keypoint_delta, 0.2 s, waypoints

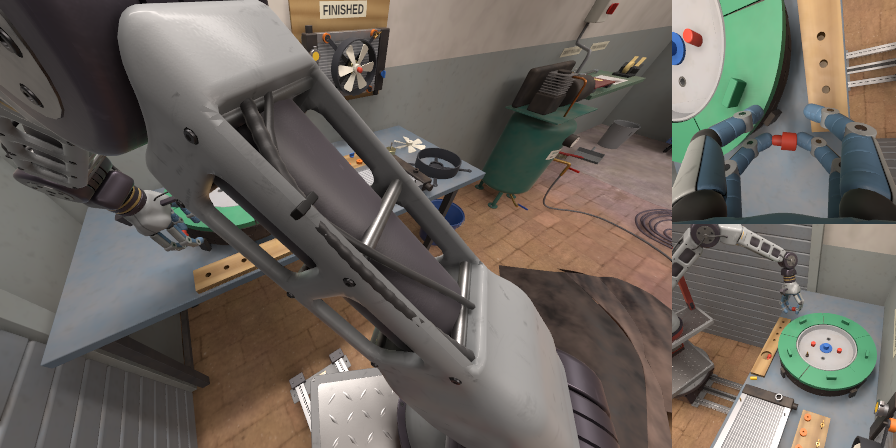R -368 420 376, 14 93 34, 37 27 -89, 44, tips 18 -30 147, 18 30 146, -18 21 145, -18 -21 145. Base. Camera 551, 0 72 69, 100 0 0

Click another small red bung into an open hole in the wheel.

R501487513519506485485503484t500500500i500500500m500490497r500510497 B500500500
